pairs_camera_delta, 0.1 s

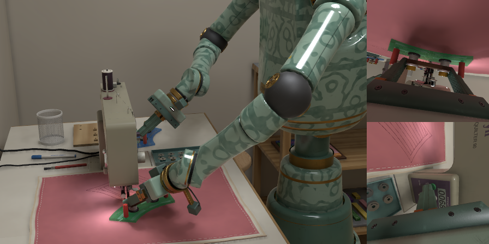R -118 27 1747, -73 68 -3, -60 -66 -45, 0. L -99 184 1490, -58 38 72, -69 25 -68, 94. Base. Camera 696, -2 -94 -33

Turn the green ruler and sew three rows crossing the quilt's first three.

R: position x=+4 y=+1 z=+2 rotation rx=+0.0 ry=+0.1 rz=+0.0 | L: position x=-7 y=+5 z=-1 rotation rx=-0.3 ry=-0.2 rz=-0.2 grip=-8 | base forward=+0 left=+0 turn_left=+0.0
